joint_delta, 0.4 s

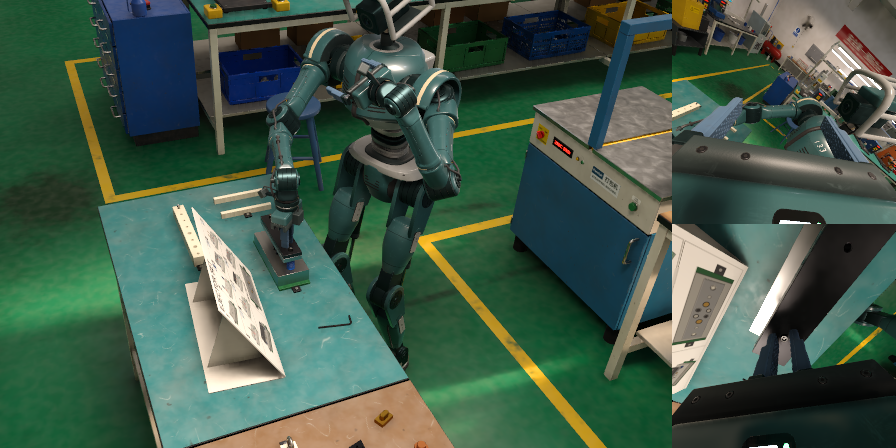R joints 67 -14 -70 42 57 -89 120, 524 91 122, 0 1 -100, -93 -37 -1, 17. L joints 65 39 -10 98 -44 87 -2, 375 162 608, -20 -97 -11, -90 14 41, 110. Torso joints 477. Base. Camera 1634 1284 1367, -60 -54 -59, -69 72 4

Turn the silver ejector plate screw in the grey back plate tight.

R521505450499552517035500 L501500500499500500501500 B500500500
